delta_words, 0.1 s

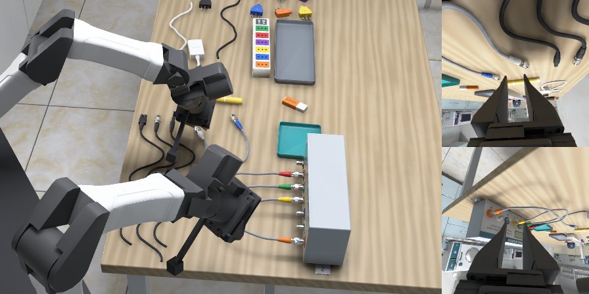R 51 1093 854, 51 74 44, -67 1 75, 26. L -20 1159 1212, 21 77 61, -95 2 31, 26. Camera 1210, 2 71 70, 100 -2 0

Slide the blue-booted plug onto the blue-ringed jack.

R tipaway 0 L down 2 near 1 tipaway 1 ccw 10
